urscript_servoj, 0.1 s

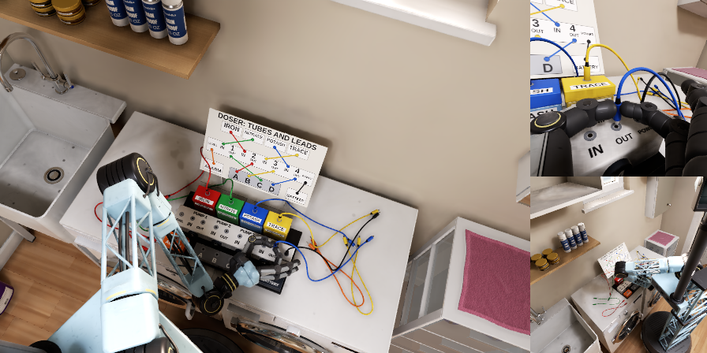R joints -56 97 -19 126 61 -91 133, 570 51 98, 98 -18 -2, -18 -98 5, 3, tips 0 -15 158, 30 95 176, 0 11 161, -30 94 176. Torso joints 763. Base. Camera 169 -161 1401, 39 28 -88, 64 -76 5
servoj([-0.9793, 1.6888, -0.3250, 2.1918, 1.0663, -1.5854, 2.3193])
rq_move(250)
set_thumb([0.000, -0.015, 0.158])
set_index([0.030, 0.095, 0.176])
set_middle([0.000, 0.011, 0.161])
set_ring([-0.030, 0.094, 0.176])
set_torso([0.763])
set_base([0.000, 0.000, 0.0000])

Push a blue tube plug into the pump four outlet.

servoj([-0.9754, 1.6978, -0.3244, 2.1779, 1.0659, -1.5849, 2.3158])
rq_move(255)
set_thumb([0.000, 0.000, 0.148])
set_index([0.030, 0.096, 0.176])
set_middle([0.000, -0.013, 0.144])
set_base([0.000, 0.000, 0.0002])
